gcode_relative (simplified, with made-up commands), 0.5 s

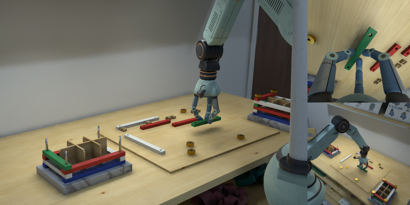R 489 -170 55, 0 0 -100, 100 -8 0, 20, tips 0 -20 147, 14 10 146, -14 10 146. Base. Camera -402 884 514, 71 -64 -28, -66 -75 1

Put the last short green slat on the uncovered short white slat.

G91 G1 X-5.1 Y121.4 Z33.2 A0.0 B-0.1 C25.0 S3.3
M100 (index) -1.1 -0.1 -0.5
M100 (middle) 1.8 0.5 -0.8
